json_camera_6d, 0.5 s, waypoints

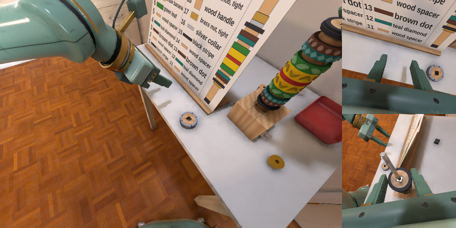R 226 -116 159, -60 6 79, 52 -72 45, 49. L -27 -101 352, 53 9 84, 58 69 -43, 48. Base. Camera 1029, 0 -53 -85
{"right": {"position": [0.226, -0.116, 0.159], "rotation": [-0.603, -0.686, -0.407, 0.521, -0.725, 0.450], "gripper": 0.049}, "left": {"position": [-0.027, -0.101, 0.352], "rotation": [0.622, -0.715, -0.320, 0.575, 0.694, -0.433], "gripper": 0.048}, "base": [0.000, 0.000, 0.000]}

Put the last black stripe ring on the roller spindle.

{"right": {"position": [0.227, -0.115, 0.159], "rotation": [-0.603, -0.686, -0.407, 0.521, -0.725, 0.450], "gripper": 0.062}, "left": {"position": [-0.027, -0.101, 0.353], "rotation": [0.622, -0.715, -0.319, 0.575, 0.694, -0.433], "gripper": 0.048}, "base": [0.000, 0.000, 0.000]}
